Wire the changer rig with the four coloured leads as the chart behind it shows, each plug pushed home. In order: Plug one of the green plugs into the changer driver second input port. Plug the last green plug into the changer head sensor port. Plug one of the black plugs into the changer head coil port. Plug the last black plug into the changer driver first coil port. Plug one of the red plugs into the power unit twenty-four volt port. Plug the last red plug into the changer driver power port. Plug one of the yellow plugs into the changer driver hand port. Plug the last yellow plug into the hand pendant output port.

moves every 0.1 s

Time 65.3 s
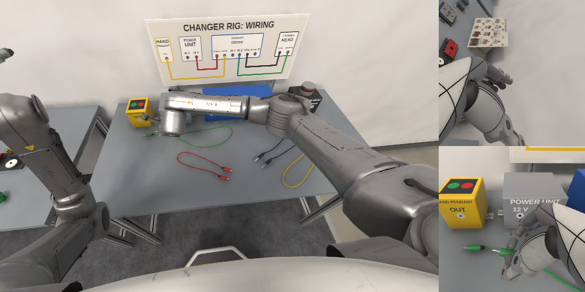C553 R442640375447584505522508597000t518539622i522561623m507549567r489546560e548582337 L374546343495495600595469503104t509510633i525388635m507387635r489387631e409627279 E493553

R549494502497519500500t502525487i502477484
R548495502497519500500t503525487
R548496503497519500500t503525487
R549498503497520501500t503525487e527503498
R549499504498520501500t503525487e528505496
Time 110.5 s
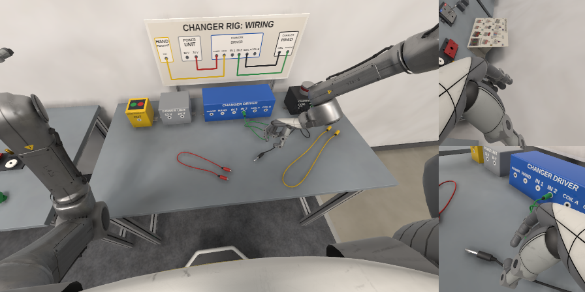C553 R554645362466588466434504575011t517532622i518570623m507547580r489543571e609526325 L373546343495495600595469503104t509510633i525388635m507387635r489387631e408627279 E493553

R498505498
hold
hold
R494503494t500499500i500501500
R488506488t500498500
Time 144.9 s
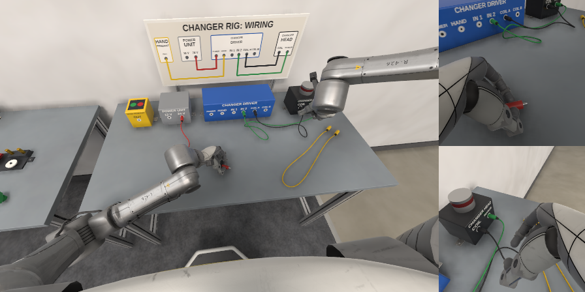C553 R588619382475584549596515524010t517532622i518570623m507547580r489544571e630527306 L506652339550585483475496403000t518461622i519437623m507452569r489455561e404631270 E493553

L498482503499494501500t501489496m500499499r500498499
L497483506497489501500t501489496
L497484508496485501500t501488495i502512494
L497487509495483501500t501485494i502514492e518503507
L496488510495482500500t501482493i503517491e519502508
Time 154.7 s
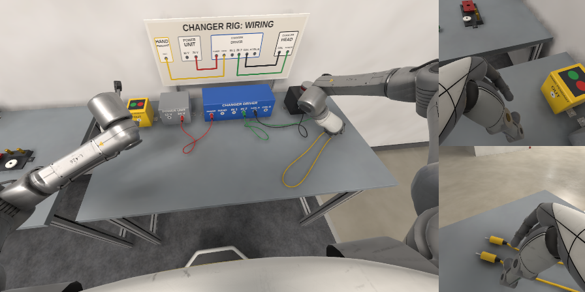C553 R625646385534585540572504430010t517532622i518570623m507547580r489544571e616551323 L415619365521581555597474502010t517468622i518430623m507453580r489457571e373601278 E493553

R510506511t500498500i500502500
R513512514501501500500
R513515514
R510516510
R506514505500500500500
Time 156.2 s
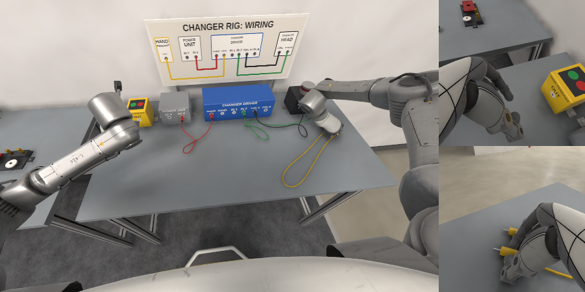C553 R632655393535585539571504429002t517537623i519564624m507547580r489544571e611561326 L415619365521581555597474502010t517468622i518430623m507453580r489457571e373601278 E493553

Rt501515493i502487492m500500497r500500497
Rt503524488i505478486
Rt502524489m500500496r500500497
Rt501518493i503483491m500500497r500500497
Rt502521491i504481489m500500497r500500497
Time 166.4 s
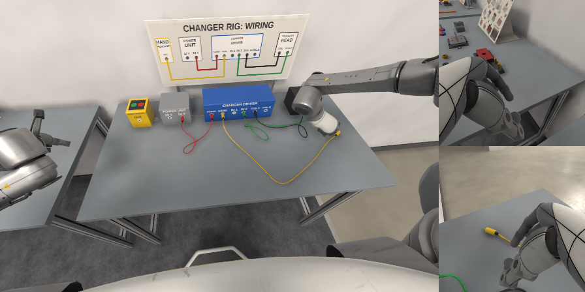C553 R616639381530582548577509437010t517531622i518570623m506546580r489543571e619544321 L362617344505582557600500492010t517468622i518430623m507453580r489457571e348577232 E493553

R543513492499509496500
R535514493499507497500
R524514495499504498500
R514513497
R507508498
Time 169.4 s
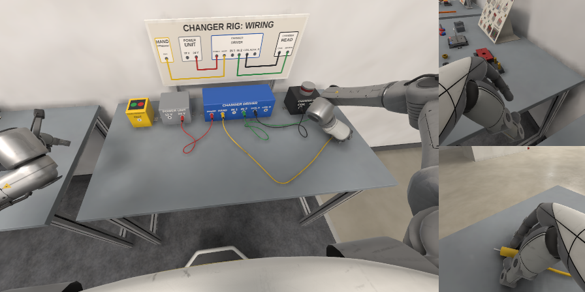C553 R640655385540581543570504428007t517534623i519567624m506546580r489543571e617558322 L362617344505582557600500492010t517468622i518430623m507453580r489457571e348577233 E493553

Ri500495500
Rt501505500i500496501
Rt500505498i500496498
Rt501515494i502487493m500501498r500501498
Rt503524488i505478486m501500496r500500497
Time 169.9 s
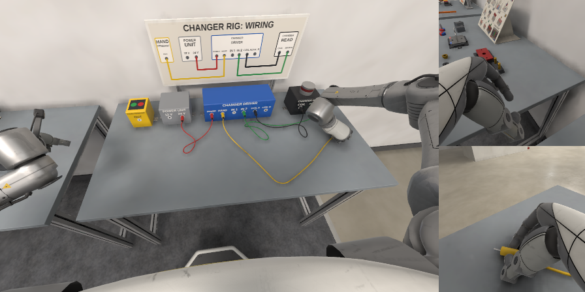C553 R640655385540581543570504428000t518539622i519563623m506547579r489543571e617558322 L362617344505582557600500492010t517468622i518430623m507453580r489457571e348577233 E493553

Rt503526487i505476485r500500497
Rt502523489i504478487m500500497r500500497
Rt501518493i503483491m500500497r500500497
R501501499t501512496i502488495m500500497r500500497
Rt501511496i499490495m500500497r500501497
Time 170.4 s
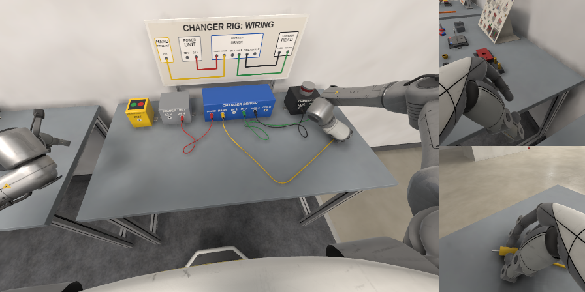C553 R640655385540581543570504428000t518539622i524562623m507547573r489544565e617558322 L362617344505582557600500492010t517468622i518430623m507453580r489457571e348577232 E493553

Rt501514495i497487494m500500497r500501497
R500500499t501512496i499489495m500500497r500501497
R500497499t502514495i502487494m500500497r500501497
R500491499t502515494i503486493m500501498
R500484499t502512496i502489495m500501498r500501499
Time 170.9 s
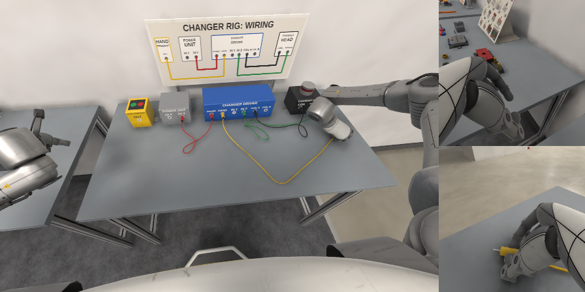C553 R640653385539581543570504429000t518539622i521563623m507547569r489545561e618557321 L362617344505582557600500492010t517468622i518430623m507453580r489457571e347577232 E493553

R500476499t501511495m500502499r500501499
R500470499t502512495
R501467499t502513495i502488494
R501471499t502516494i502485492
R500480500t502518492i502483490
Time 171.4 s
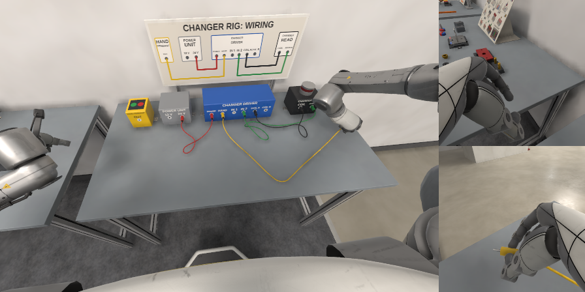C553 R640638385539581543570504429000t518539622i520563623m507549568r489546560e622547318 L362617344505582557600500492010t517468622i518430623m507453580r489457571e348577232 E493553

R500491500t503519492
Rt502513495i500488494m500500499r500501500
Rt502512495i493491495
hold
Rt503512495i499490495 B500501500
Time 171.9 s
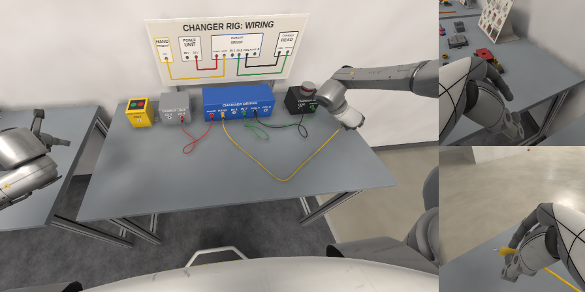C553 R640636385540581543570504428000t518539622i519563623m507549567r489547560e622545318 L362617344505582557600500492010t517468622i518430623m507453580r489457571e347577232 E493553

B500509500
B500523500
B500538499
B500549499
B500557500
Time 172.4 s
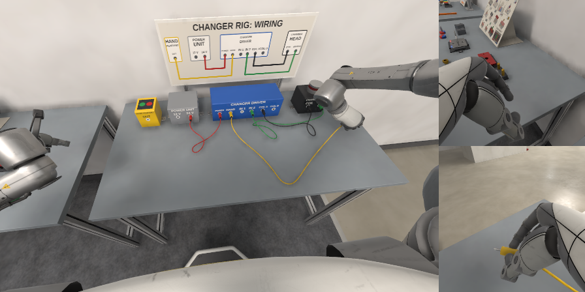C553 R639636385539581543570504429000t518539622i519563623m507549567r489547560e621545318 L361617343504582557600501492010t517468622i518430623m507453580r489457571e346577232 E493553

B500559500
B500557499
B500551499
B500540499
B500527500
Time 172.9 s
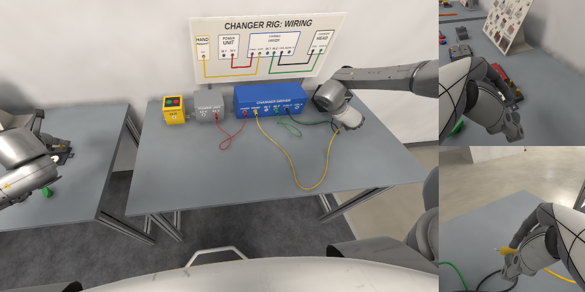C553 R641635385540581543570504428000t518539622i519563623m507549567r489547560e624545318 L363617344505582557600500492010t517468622i518430623m507453580r489457571e349577233 E493553

hold
hold
R504503499500500501500
hold
hold
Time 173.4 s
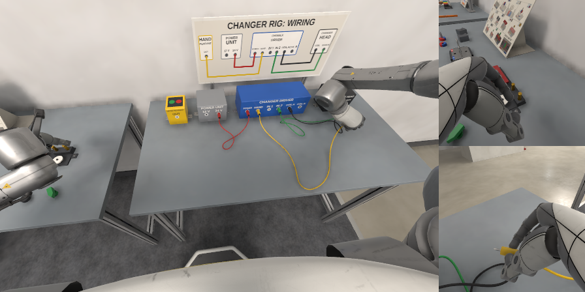C553 R640636385539581543570504428000t518539622i519563623m507549567r489547560e621545318 L362616344504582557600501492010t517468622i518430623m507453580r489457571e346577232 E493553

hold
hold
hold
hold
R495501499
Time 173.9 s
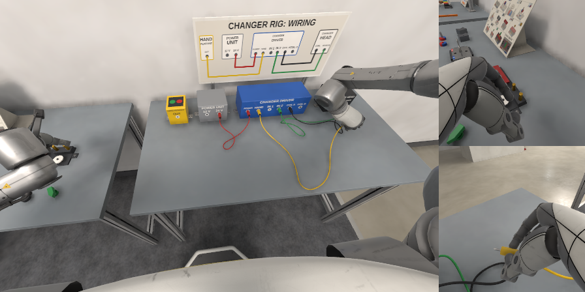C553 R640636385539581543570504428000t518539622i519563623m507549567r489547560e622545318 L362617344505582557600500492010t517468622i518430623m507453580r489457571e347577232 E493553

R487500498
R477499497500499502500
R469500497500498503500
R459500496501496506500
R450500494501494508500
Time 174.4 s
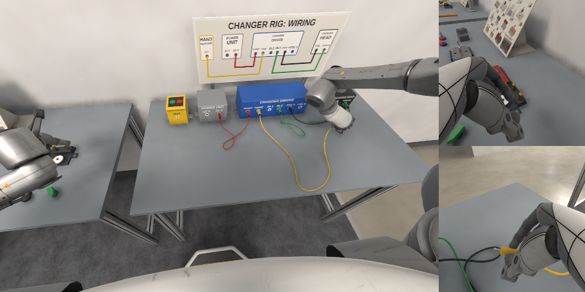C553 R626636384534583545572508431000t518539622i519563623m507549567r489547560e621544319 L362617344505582557600500492010t517468622i518430623m507453580r489457571e348577232 E493553

R446499493500494509500t503514495i502489495m500500501r500499500
R445500493500494509500t503516493i503486493
R446501493500494509500t503519492i503484492
R447501493500494509500t504521490i504481490
R447501493500494510500t504523489i504479488
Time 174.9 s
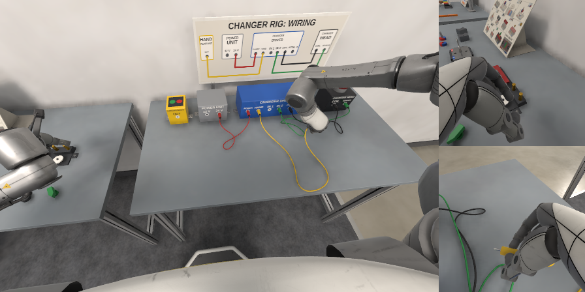C553 R597636381516586548577520439000t518540622i519563623m507549568r489546560e617544322 L362617344505582557600500492010t517468622i518430623m507453580r489457571e348577232 E493553

R446501493500494510500t504526487i505477486e487500510
R446501492499493510500t504526487e484500512
R446500492499493509500t504525487
R447501493499494509500t504525487
R447501493499494510500t504523489i505479488
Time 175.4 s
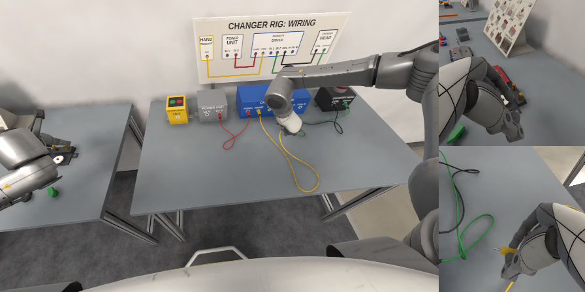C553 R570636378497588548579531447000t518540622i519563623m507549568r489546560e610545328 L362617344505582557600500492010t517468622i518430623m507453580r489457571e348577232 E493553

R447502493499494510500t504524489i505478487
R447501492499493509500t504525488i505477486
R447502493500493509500t504523489i505479488
R446502493499494510500t503519491i504482490m500500499r500501500
R447502493499494510500t503516493i503485492
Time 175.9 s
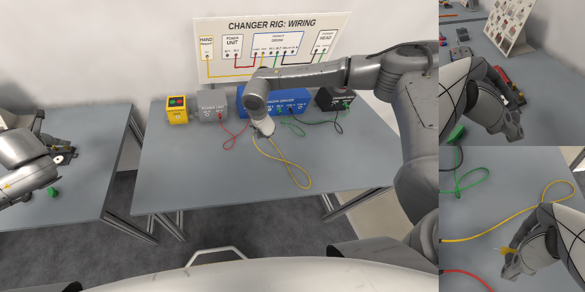C553 R540636375478586546578544456000t518540622i519563623m507549568r489546560e599550334 L362617344505582557600500492010t517468622i518430623m507453580r489457571e348577232 E493553

R447501494499494509500t503519491i504482490
R447502494499493509500t503522490i504480489e471506511
R447502495499493510500t504524488i505478486m500500501
R447503495499494510500t504525487i505477485
R447503495498494509500t504525487r500499500
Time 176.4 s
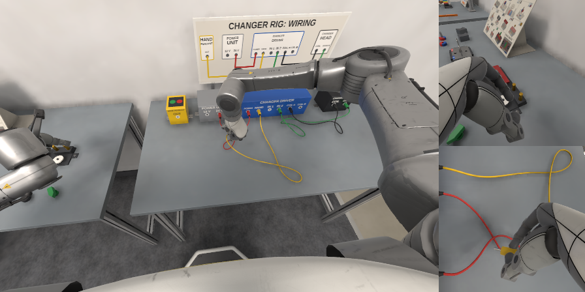C553 R507637372457581539574557464000t518540622i519563623m507549568r489547560e584555340 L362617344505582557600500492010t517468622i518430623m507453580r489457571e348577232 E493553

R447503496498493509500t504525487i505477486
R447503497498493510500t504525487
R447504498498494510500t504525488
R447504499499494510500t504525488
R447505501499494509500t504525487
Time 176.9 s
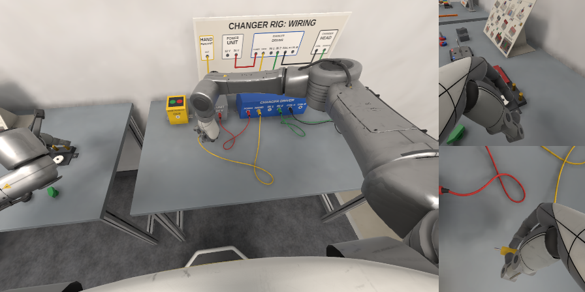C553 R480638370442576531569565468000t518540622i519563623m507549568r489546560e567562342 L362617344505582557600500492010t517468622i518430623m507453580r489457571e348577232 E493553

R448506503498494509500t504525487
R455507506499496507500t504525487
R464508509500497504500t504525488
R476508512t504525488
R486507513t504525487
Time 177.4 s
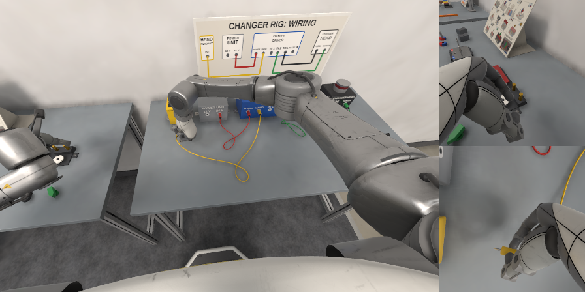C553 R455642374432570523564572472000t518540622i519563623m507549568r489546560e549569341 L363617344505582557600500492010t517468622i518430623m507453580r489457571e348577232 E493553

R495504508501501501500t504525487
Rt504525487
Rt503523489i504479488
Rt502518492i503483491m500500499r500501499
Rt502512495i502489495m500500498
